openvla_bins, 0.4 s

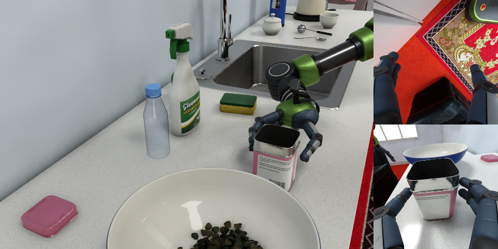R 181 45 719, -50 60 -62, -85 -23 47, 86, tips 0 -53 145, 12 50 147, -12 50 147. L 295 297 336, 4 87 49, 96 -17 23, 126, tips 0 75 145, 12 -74 147, -12 -74 147. Camera 470, -4 -87 -49

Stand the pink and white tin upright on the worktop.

151 73 144 128 128 128 218 128 127 128 128 130 127 128 130 127 128 128 128 128 128 128 255 128 128 128 128 128 128 128 128 128
